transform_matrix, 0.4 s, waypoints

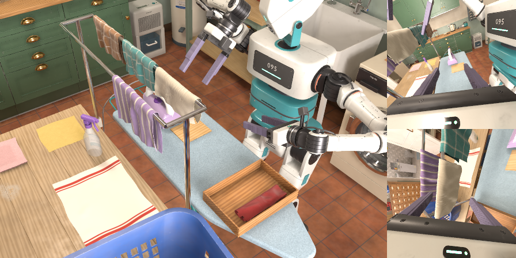R 528 -30 1351, 68 -6 -73, -73 6 -69, 118. L 409 159 1194, -3 -95 -31, -98 9 -17, 79. Base. Camera 1276 843 2102, -49 -58 -66, -76 65 -1
right matrix: -0.084 -0.726 0.683 0.528 -0.996 0.059 -0.060 -0.030 0.003 -0.685 -0.728 1.351; gripper: 0.118
left matrix: -0.191 -0.981 -0.030 0.409 -0.295 0.086 -0.952 0.159 0.936 -0.173 -0.306 1.194; gripper: 0.079
base: 0.000 0.000 0.000

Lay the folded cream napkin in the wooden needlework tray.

right matrix: -0.084 -0.809 0.582 0.587 -0.996 0.072 -0.044 -0.035 -0.006 -0.584 -0.812 1.330
left matrix: -0.192 -0.981 -0.029 0.410 -0.295 0.086 -0.952 0.159 0.936 -0.174 -0.306 1.194
